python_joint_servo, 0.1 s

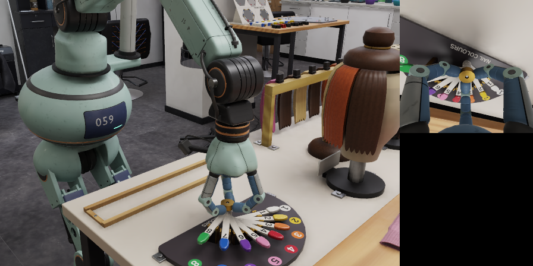R joints 11 57 65 2 50 -91, 606 -123 38, 0 0 -100, 19 98 0, 18, tips 0 -19 132, 13 13 133, -12 5 129. Torso joints 274. Base. Camera 995 -644 448, -62 70 -36, 75 67 1
arm.servo_j([0.192, 0.995, 1.140, 0.039, 0.869, -1.595])
arm.gripper.move(0.018)
arm.move_thumb(0.000, -0.019, 0.132)
arm.move_index(0.013, 0.013, 0.133)
arm.move_middle(-0.012, 0.005, 0.129)
torso.move(0.274)
base.move(0.000, 0.000, 0.000)

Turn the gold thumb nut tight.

arm.servo_j([0.196, 0.986, 1.160, 0.043, 0.866, -1.126])
arm.gripper.move(0.003)
arm.move_thumb(0.000, -0.013, 0.129)
arm.move_index(0.007, 0.002, 0.127)
arm.move_middle(-0.005, 0.003, 0.126)
